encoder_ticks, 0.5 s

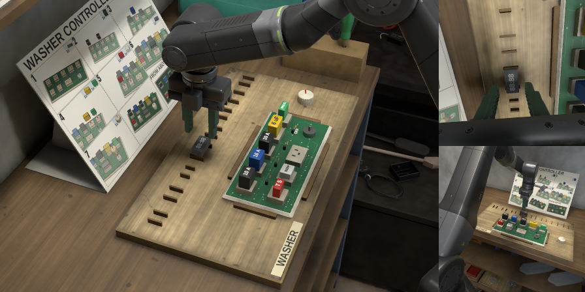R joints -25 51 62 0 67 89, 648 199 89, 0 0 -100, -90 -43 0, 40. Torso joints 464. Base. Camera -119 851 918, 56 -51 -66, -67 -74 0
1766,2633,2752,2047,2807,3064,40,464,0,0,2048

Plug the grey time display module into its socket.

1766,2666,2766,2047,2760,3065,40,464,0,0,2048
